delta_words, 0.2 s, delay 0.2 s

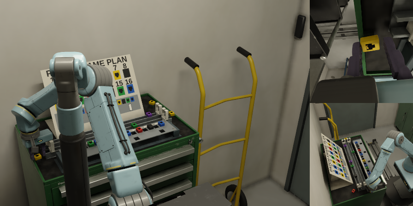R -448 848 1194, 0 100 0, 79 0 61, 33. Base. Camera 886, 1 46 89, 100 -1 0

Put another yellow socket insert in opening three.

R down 1 tipaway 0 close 33
